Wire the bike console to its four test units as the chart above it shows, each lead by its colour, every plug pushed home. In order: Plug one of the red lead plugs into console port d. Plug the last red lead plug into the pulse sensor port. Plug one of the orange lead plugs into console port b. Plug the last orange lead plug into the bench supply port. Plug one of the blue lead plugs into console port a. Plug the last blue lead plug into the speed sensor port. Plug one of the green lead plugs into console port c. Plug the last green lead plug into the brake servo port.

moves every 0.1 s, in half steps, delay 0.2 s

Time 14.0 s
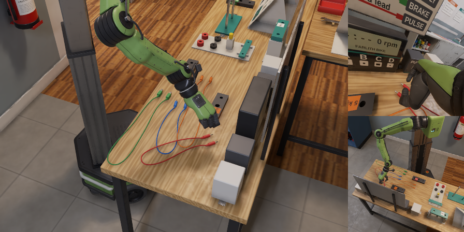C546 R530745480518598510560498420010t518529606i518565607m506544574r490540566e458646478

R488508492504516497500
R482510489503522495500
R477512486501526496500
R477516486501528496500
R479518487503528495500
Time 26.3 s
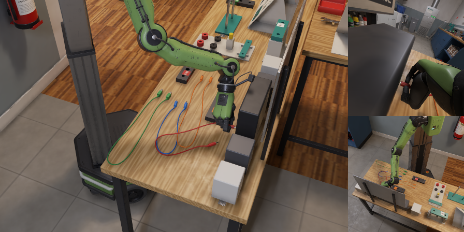C546 R550753481523597491456502410000t517535606i519556607m506545563r490543556e482679514

R513500496502498500500
R515500493m500500499r500500499
R515500495
R517500493502500498500
R519500493
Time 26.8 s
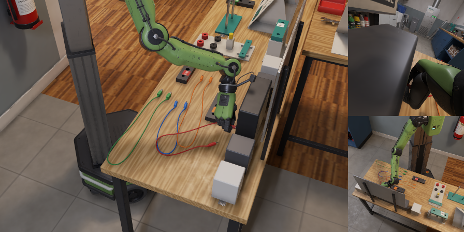C546 R552753480522597492457503410000t517536606i519556608m506545563r490543556e484679515

R521498492
R525498492
R527500491t504518489i504483488
R525500492502500498500
hold
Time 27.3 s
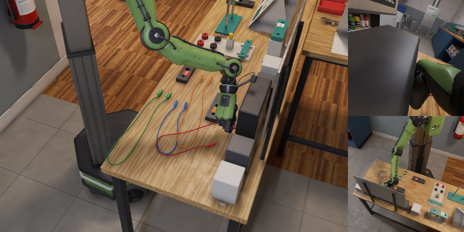C546 R553753480523597493456503410000t515536605i519556608m506545562r490543555e486678515

hold
hold
R521498494
R522496496t507519490i504482488
R521496494
R521498492
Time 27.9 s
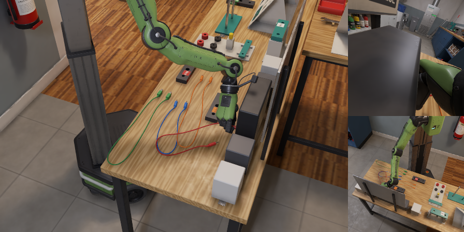C546 R554753479524597493456504410000t513537605i519556608m506545562r490543555e486678515

R515500495t507519489i504481487
R518502497
R518500497
R518498499
R518498497
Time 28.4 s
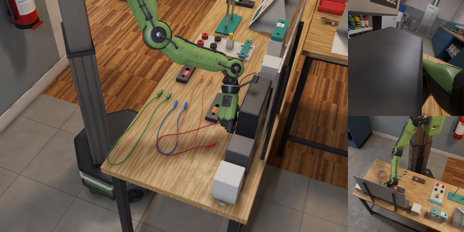C546 R554753479523597493456504410000t513537605i519556608m506545562r490543555e487678515

hold
hold
R510500498
R504500499500500500500t505514493i503485491
R502500500t502505498i501494498
R504500501500500500500t499499500i500501500
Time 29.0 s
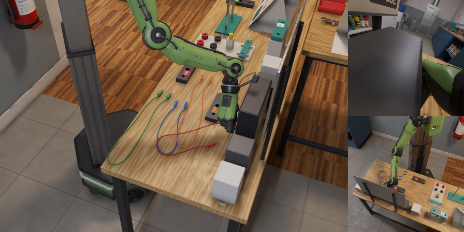C546 R554753479524597492456504410000t514536605i519556608m506545562r490543555e486678515

Rt499498500i500502500
Rt500497500i500503500
R502502500t500496500i500503500
Rt502495501i499505499m500499505r500498504
Rt503498501i499505499m500499506r500497506
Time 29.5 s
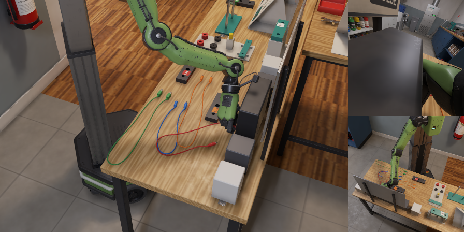C546 R555753479524597492456504410005t513532605i519560608m506545562r490543555e486678515

R498498500t504499501i499503500m500501507r500498508
R498492500498500500500m500500506
R496486501i500499500m500500505r500500504
R491476504496500501500m500499504r500500503
R487468504494500501500m500500502
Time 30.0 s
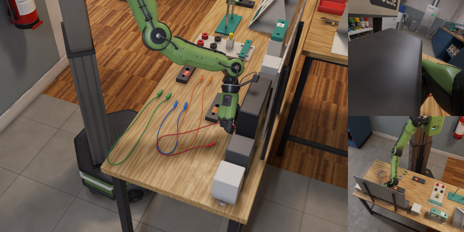C546 R554752479524597492456503410009t517530606i518564608m506544572r490541564e485678514

R482464503492500501500
R478468500492498499500t501499500i500502500m500500501
R473480486491490497500
R470490469489482496500
R470500457491474495500t500499500
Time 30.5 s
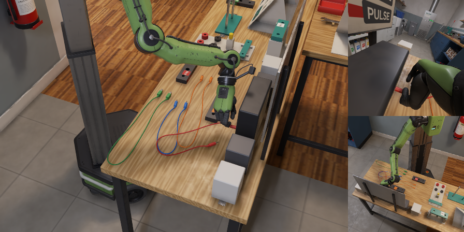C546 R548744478525596485460496409010t518529606i518565608m506543574r490540566e477677508

R470506457493470495500
R473510460495468495500
R475508464495466497500
R476508468498466498500
R475508474500466498500
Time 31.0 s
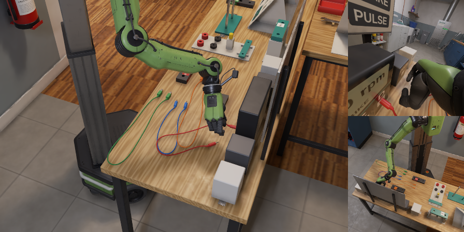C546 R542745468531594487483492402011t518529606i518565608m506543574r490540566e464670497

R475506482502466500500
R474504488502466502500
R470506493503466504500
R469506499505468505500
R468508504507468505500
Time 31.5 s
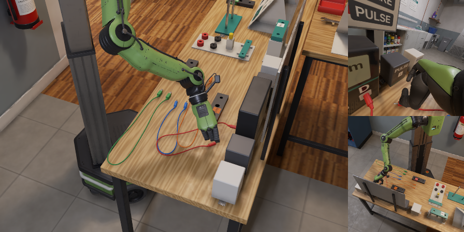C546 R534747464533594499517493402011t518529606i518565608m506543574r490540566e456660488

R470512505507470505500
R475520506507476505500
R485526507505484505500
R493528505503492504500
R499524504
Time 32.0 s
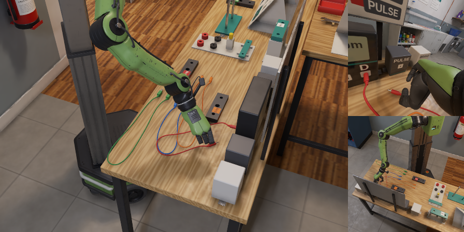C546 R528752466528595511537500407011t518529606i518565608m506543574r490540566e452655485

R501514504
R500506502
hold
hold
hold
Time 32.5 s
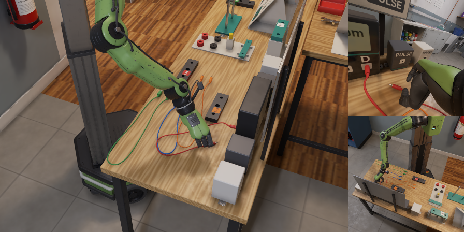C546 R528755467527596511538500407011t518529606i518565608m506543574r490540566e452659487

R511512504500498500500
R522522508500496500500
R524532512
R520534511500498500500
R511530506
R504520501500498500500
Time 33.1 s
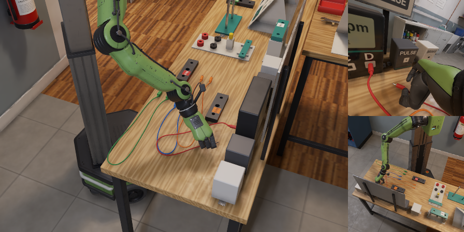C546 R532760468527596512539500408011t518529606i518565608m506543574r490540566e454666493

R500512500
R500508502500500500500
R500504502
hold
Rt500504500i500496500
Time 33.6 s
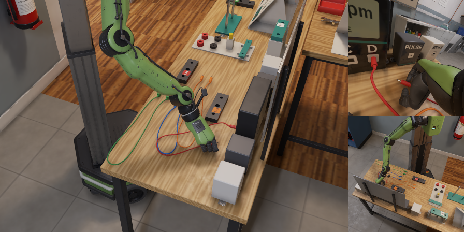C546 R533764469527596513540501408011t518529606i518565608m506543574r490540566e456670496

Rt500505500i500495500
hold
Ri501495500
Ri501495500
Rt500501500
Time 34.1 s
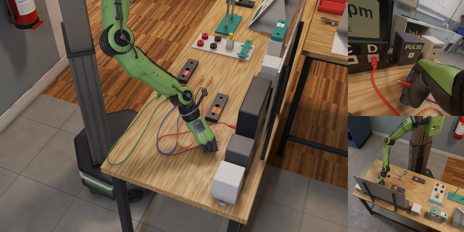C546 R533764469527596513540501408004t518533606i518561608m506543574r490540566e456670496

Rt500502500
Rt500500499i500499499
Rt500503498i500496498m500500497r500500498
Rt501506496i501493496r500500497
R500500500i501493496m500500497
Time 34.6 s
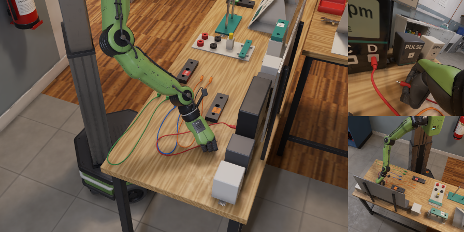C546 R533764469526596513540501408002t518534606i519558608m506543574r490540566e455670496

Rt501508497i502492497m500500497r500500497
Rt500505499i501495498m500500497r500500497
Rt500503499i500497499m500500497
Rm500500497r500501497
Ri500496498m500500497
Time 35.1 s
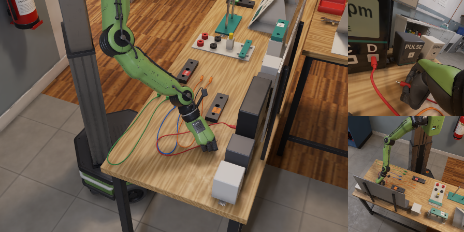C546 R533764469527596513540501408000t518535606i519556607m506544569r490541561e455670496

R500492500t501507497i501493497m500500497r500501497
R500482500i502492496m500500497
R500470500498500498500t501509496m500501498r500501498
R498462498i502492496m500501498r500501498
R500458498498502498500
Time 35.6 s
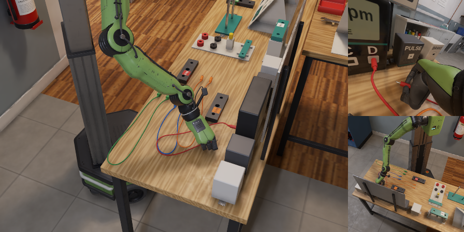C546 R533762469527596512540501408000t518535606i519556608m507544564r490542557e454667494

R500464498498506498500
R501472492498514498500
R500480486496522499500
R497486484496530499500
R497492482494532499500
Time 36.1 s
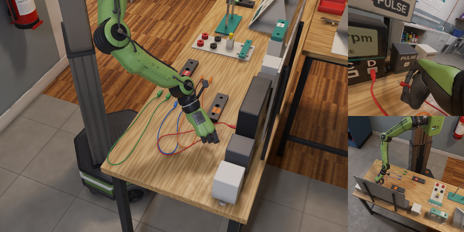C546 R533753467529595508534498406000t518535606i520556608m507545563r490543556e454660489

R495496483494532499500
R493496485494532499500
R492494487494534499500
R492494487494532499500
R490494490494532499500
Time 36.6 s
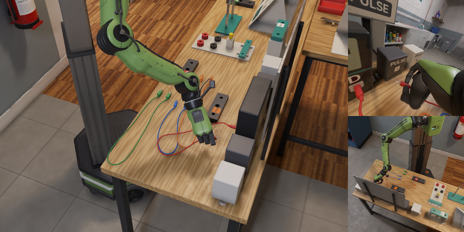C546 R532751463530595495506493400000t518535606i520556608m507545563r490543556e456664491

R486494492494532501500
R487492496494532501500
R487492498494532499500
R488494500494532501500
R490498500494530501500
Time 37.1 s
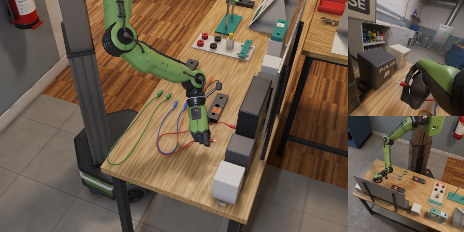C546 R529749460527594481477487404000t518535606i520556608m507545563r490543556e459668495

R497506496498522500500
R505514495502514500500
R509516496502508502500
R510514498502502502500
R506510499t502508496i500491495
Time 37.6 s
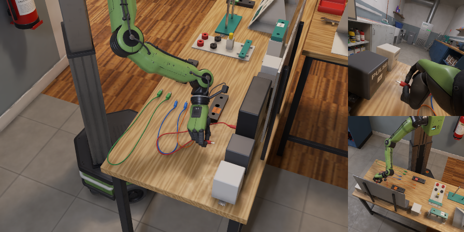C546 R528751459522594475458486410000t518535606i520556608m507545563r490543556e465672500

R502504500500500500500
R502500500
R500500500
hold
R500500500500500500500
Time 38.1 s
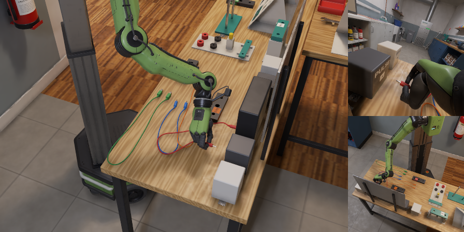C546 R529753459521595476458487410000t518535606i519556608m507545563r490543556e466673501

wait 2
R509500496501500504500
R521500492501498508500
R530500489502498512500
R534500488504498513500
R528500489504498511500
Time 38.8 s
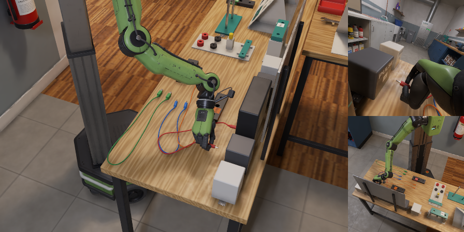C546 R532753457517596477459486410000t518535606i519556608m507545563r490543556e471674503

R517498493
R509498496
R508498497500500498500
hold
R504500497500500500500
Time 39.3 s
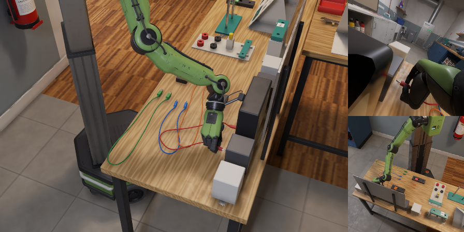C546 R537753455513597480461486409000t519535606i519556608m507545563r490543556e478674505

R506500499
R508498499
R508498497
R508498497500500498500t501509496i502491494
R508500499t501511495i502489493
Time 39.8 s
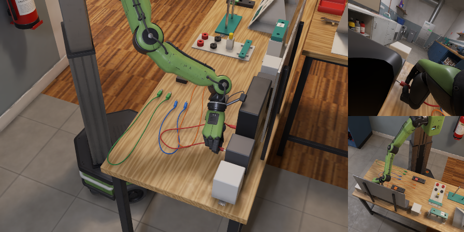C546 R538753455513597480460487409000t518535606i519556608m507545563r490543556e479674506

R508500499t502513494i503487492
Rt502515493i502485490
Rt504517490i500484488
Rt505519489i503483487
R504498497500500500500t505518489
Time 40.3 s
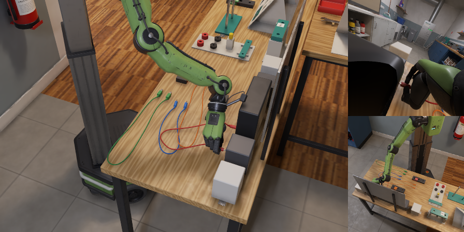C546 R538753454513597480460487409000t516535606i519556608m507545563r490543556e480674506

R504500497
R506504497
R508506499502500500500
hold
hold
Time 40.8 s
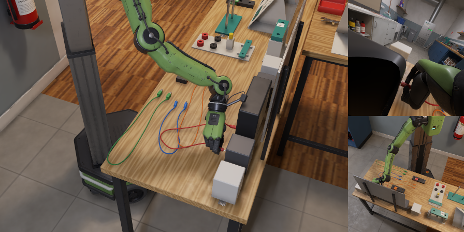C546 R538754454513597481460488409000t517535606i519556608m507545563r490543556e480674506

R508496497
R508490497498500500500
R511490496
R515494493500500498500
R517498493
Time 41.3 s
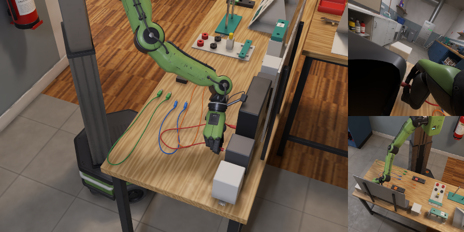C546 R538753454513597481460487409000t516535606i519556608m507545563r490543556e480674506

R521498492502500498500
R523498492
R525498492t505518489i504482487
R527498491502498498500
R527498491
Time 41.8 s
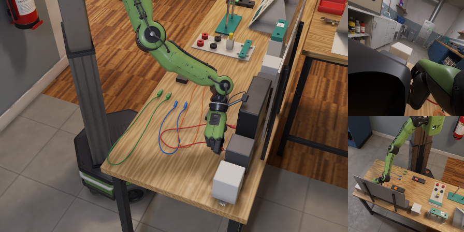C546 R539753454513597481460488409000t515536606i519556608m507545563r490543556e482673506

R527496491502500498500
R527496493502500498500
R526498495
R524498498
hold
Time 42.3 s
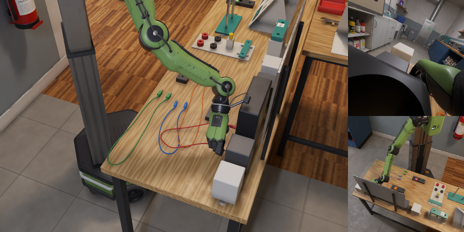C546 R541753452514597482460489409000t511536605i519556608m507545563r490543556e485673507

hold
hold
hold
R515494505t509519489i504481488
R512492510i504481487
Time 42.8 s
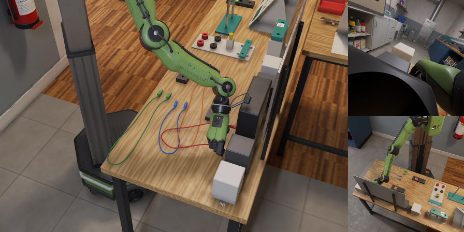C546 R541753452514597483460489409000t510537605i519556607m507545563r490543556e485673507

R512494510
R513494504500500500500t509520487i504480486
R514494498
R515496493
R517498495502500498500
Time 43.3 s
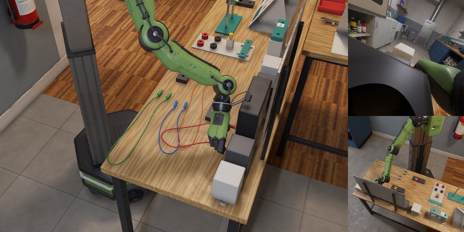C546 R542752454513597482460489409000t510537606i519555608m507545563r490543556e484673507

R520500498
R518498501
R516496501
hold
R512496498t513520488i504481486r500500499
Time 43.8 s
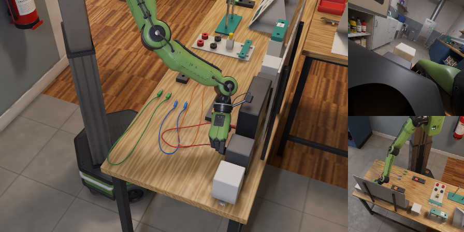C546 R543753453514598483460490409000t507538605i520553608m507545563r490543557e486673508

hold
hold
hold
Rt514521488
hold
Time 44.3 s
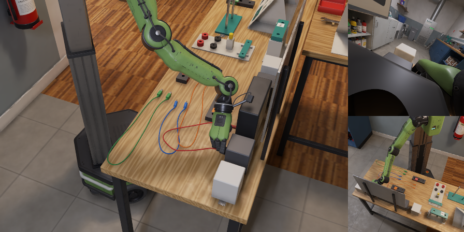C546 R544752453514598483460490409000t505538604i519552608m506545563r490543556e486673508

hold
hold
R505496503t514518491i503484488
R499496504t514516493i503486490
R493496505498500500500t514514494i503487491
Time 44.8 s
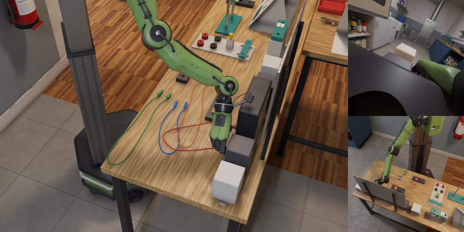C546 R544752453514598483460490409000t505538605i519552608m506545563r490543556e486673508

R485498507496500501500t513513494i502488491
R471498511496500501500t512510496i502491494m500501499
R462500515494500501500t510507498i501494496
R464500514
R472502513496500501500
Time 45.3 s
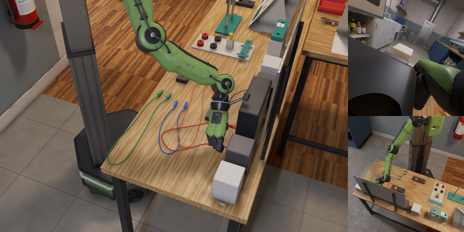C546 R537752456514597479460486409000t512535607i519554610m507546562r490543556e479674505

R479502510t504509496m500499501
R485502507
hold
R498500502
hold
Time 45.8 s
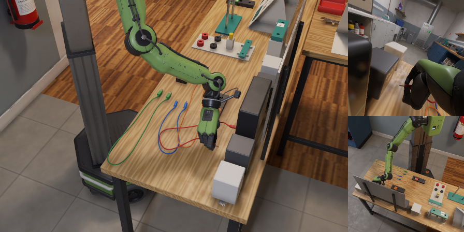C546 R533752457513597478460484409000t513534608i519554610m507545563r490543556e473674503

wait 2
R487504506
R474508513
R456520518
R451530519504498499500
R456536518504500499500
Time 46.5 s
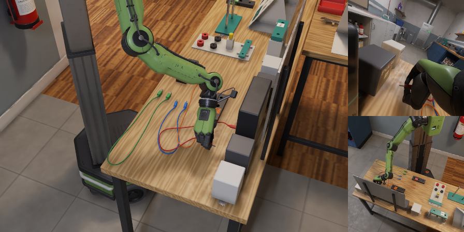C546 R529754460513597478460484409000t513534608i519554610m507545563r490543556e469674503

R472532513506500499500
R485528509
R491524504504500501500
R494516503
R496510503502502500500
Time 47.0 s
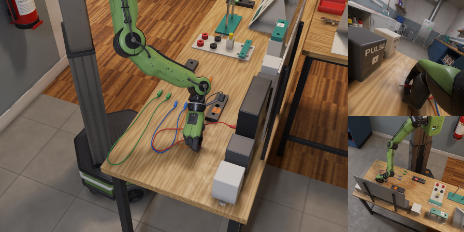C546 R522762463514597482461488409000t513534608i519554610m507545563r490543556e464676504

hold
R500502500t502507497i501494497r500500501
Rt501502499i501498499r500500501
Rt500499500i500501500r500500499
Rt501498500i500502500r500500499
